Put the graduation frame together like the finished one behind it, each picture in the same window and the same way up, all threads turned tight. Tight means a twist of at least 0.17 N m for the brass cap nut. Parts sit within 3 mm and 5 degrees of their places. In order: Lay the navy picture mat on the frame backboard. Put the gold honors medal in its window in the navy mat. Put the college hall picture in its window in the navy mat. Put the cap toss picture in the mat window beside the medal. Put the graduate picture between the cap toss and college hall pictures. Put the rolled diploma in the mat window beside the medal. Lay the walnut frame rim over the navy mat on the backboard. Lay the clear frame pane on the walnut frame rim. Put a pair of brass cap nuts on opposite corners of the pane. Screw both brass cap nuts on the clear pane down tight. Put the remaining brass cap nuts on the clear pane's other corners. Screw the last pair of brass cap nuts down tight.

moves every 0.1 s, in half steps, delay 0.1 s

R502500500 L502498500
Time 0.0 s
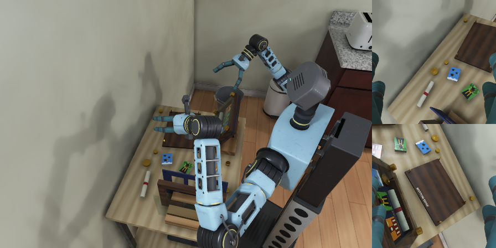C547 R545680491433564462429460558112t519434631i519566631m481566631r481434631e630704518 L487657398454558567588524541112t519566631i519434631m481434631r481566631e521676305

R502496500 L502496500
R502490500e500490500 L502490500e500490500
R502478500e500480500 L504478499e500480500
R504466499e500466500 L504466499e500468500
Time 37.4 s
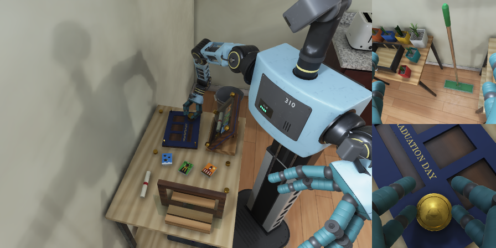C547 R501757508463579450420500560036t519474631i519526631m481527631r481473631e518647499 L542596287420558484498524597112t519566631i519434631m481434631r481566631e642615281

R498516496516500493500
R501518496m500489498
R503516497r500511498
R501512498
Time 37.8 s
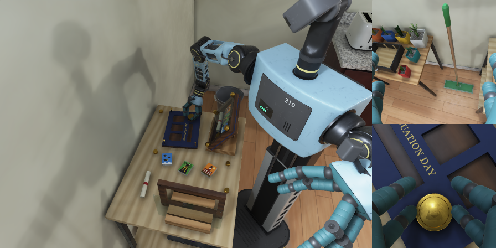C547 R501760507466583456420498559036t519474631i519526631m481527631r481473631e517645499 L542596287420558484498524597112t519566631i519434631m481434631r481566631e642615281

R501508498
R500506497
hold
R501502498493500502500m500488498
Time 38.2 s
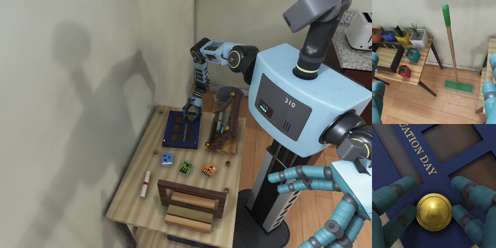C547 R501762507466583456420498559036t519474631i519526631m481527631r481473631e517647499 L542596287420558484498524597112t519566631i519434631m481434631r481566631e642615281

R503502503488500505500r500512497
R503502505481500507500
R503502505481500507500m500488497
hold
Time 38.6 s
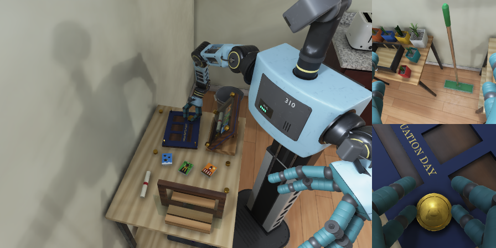C547 R501762507464578450419501559036t519474631i519526631m481527632r481473631e519652497 L542596287420558484498524597112t519566631i519434631m481434631r481566631e642615281

R503502503t500492500i500508500m500496498r500504498
Rm500498498r500503498
Rt500494500m500499498r500502498
Rm500500499r500501499
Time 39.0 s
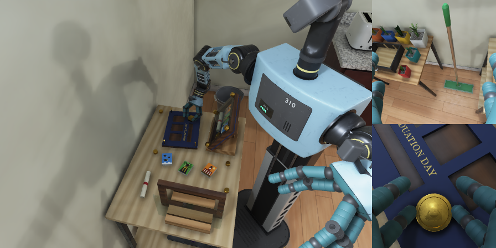C547 R501762507463576447419501559049t519467631i519532631m481528630r481472630e520655496 L542596287420558484498524597112t519566631i519434631m481434631r481566631e642615281

R502500501m500501500r500500499
Rm500502500r500499500
Rm500503501r500499501
Rm500504501r500496501
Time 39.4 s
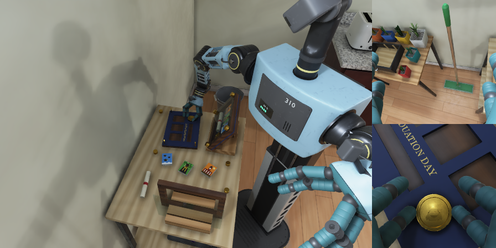C547 R501762508463576447420502559051t519466631i519534631m481529630r481471630e521655497 L542596287420558484498524597112t519566631i519434631m481434631r481566631e642615281

Rm500505501r500496501
Rm500505501r500496501
Rm500506501
hold
Rm500506501
R500492500
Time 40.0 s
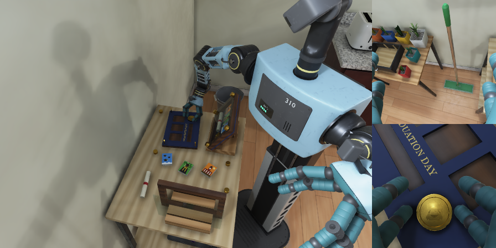C547 R501762508463577448420501559051t519466631i519534631m481532631r481466631e521655497 L543596287420558484498524597112t519566631i519434631m481434631r481566631e642615281

R500474497500502500500
R497456485498512499500t500490500i500511500m500513500r500490500
R490448455495530496500t500484500i500516500m500515500r500484500
R483448423491550492500
